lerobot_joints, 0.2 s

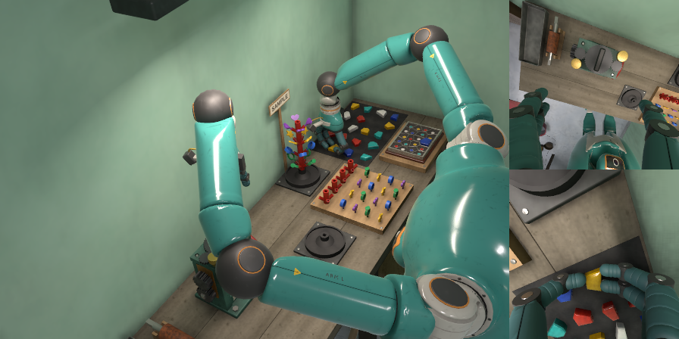R joints -37 123 34 88 -62 60 -137, 450 -511 7, 0 0 -100, 80 -60 0, 17, tips 0 -19 130, 12 15 131, -12 15 130. L joints 131 49 -62 79 -72 114 -23, 501 79 308, 0 0 -100, 0 -100 0, 126, tips 0 75 145, 12 -74 147, -12 -74 147. Torso joints 399. Base. Camera 78 821 1080, 34 -70 -63, -93 -34 -13
{"right_j1.pos": -37.4, "right_j2.pos": 123.3, "right_j3.pos": 33.7, "right_j4.pos": 87.8, "right_j5.pos": -62.1, "right_j6.pos": 59.5, "right_j7.pos": -137.4, "right_grip.pos": 14, "right_thumb_x.pos": 0.0, "right_thumb_y.pos": -18.9, "right_thumb_z.pos": 129.7, "right_index_x.pos": 11.5, "right_index_y.pos": 15.3, "right_index_z.pos": 130.7, "right_middle_x.pos": -11.5, "right_middle_y.pos": 15.3, "right_middle_z.pos": 130.4, "left_j1.pos": 130.8, "left_j2.pos": 48.7, "left_j3.pos": -62.2, "left_j4.pos": 79.5, "left_j5.pos": -71.6, "left_j6.pos": 114.0, "left_j7.pos": -23.2, "left_grip.pos": 100, "left_thumb_x.pos": 0.0, "left_thumb_y.pos": 75.1, "left_thumb_z.pos": 145.4, "left_index_x.pos": 11.5, "left_index_y.pos": -74.0, "left_index_z.pos": 146.6, "left_middle_x.pos": -11.5, "left_middle_y.pos": -74.0, "left_middle_z.pos": 146.5, "t1.pos": 399.1, "forward.pos": 0.0, "left.pos": 0.0, "turn_left.pos": 0.0}

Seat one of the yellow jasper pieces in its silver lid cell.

{"right_j1.pos": -37.4, "right_j2.pos": 123.3, "right_j3.pos": 33.7, "right_j4.pos": 87.7, "right_j5.pos": -62.1, "right_j6.pos": 59.5, "right_j7.pos": -137.4, "right_grip.pos": 8, "right_thumb_x.pos": 0.0, "right_thumb_y.pos": -16.9, "right_thumb_z.pos": 129.3, "right_index_x.pos": 11.5, "right_index_y.pos": 12.4, "right_index_z.pos": 130.2, "right_middle_x.pos": -11.5, "right_middle_y.pos": 11.9, "right_middle_z.pos": 130.3, "left_j1.pos": 130.8, "left_j2.pos": 48.7, "left_j3.pos": -62.2, "left_j4.pos": 79.4, "left_j5.pos": -71.6, "left_j6.pos": 114.0, "left_j7.pos": -23.2, "left_grip.pos": 100, "left_thumb_x.pos": 0.0, "left_thumb_y.pos": 75.1, "left_thumb_z.pos": 145.4, "left_index_x.pos": 11.5, "left_index_y.pos": -74.0, "left_index_z.pos": 146.6, "left_middle_x.pos": -11.5, "left_middle_y.pos": -74.0, "left_middle_z.pos": 146.5, "t1.pos": 399.0, "forward.pos": -0.1, "left.pos": 0.1, "turn_left.pos": 0.0}
